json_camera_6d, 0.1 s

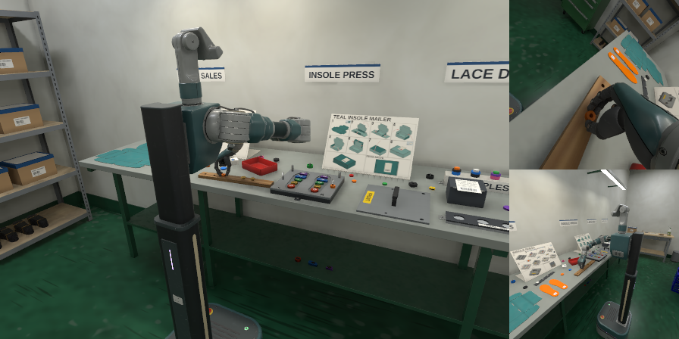R -155 19 1580, 5 93 35, -95 -7 31, 17, tips 15 31 124, 24 63 126, 7 62 125, -10 41 66, -21 39 60. Base. Camera 603, -4 -93 -35
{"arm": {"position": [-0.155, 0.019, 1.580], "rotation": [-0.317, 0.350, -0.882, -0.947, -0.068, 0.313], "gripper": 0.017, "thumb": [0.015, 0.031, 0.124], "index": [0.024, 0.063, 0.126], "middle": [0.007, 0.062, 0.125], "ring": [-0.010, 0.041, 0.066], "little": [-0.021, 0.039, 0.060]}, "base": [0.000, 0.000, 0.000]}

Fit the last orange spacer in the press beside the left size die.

{"arm": {"position": [-0.155, 0.019, 1.580], "rotation": [-0.317, 0.350, -0.881, -0.947, -0.067, 0.314], "gripper": 0.000, "thumb": [0.015, 0.033, 0.124], "index": [0.024, 0.058, 0.125], "middle": [0.006, 0.059, 0.125], "ring": [-0.010, 0.040, 0.065], "little": [-0.021, 0.039, 0.060]}, "base": [0.000, 0.000, 0.000]}
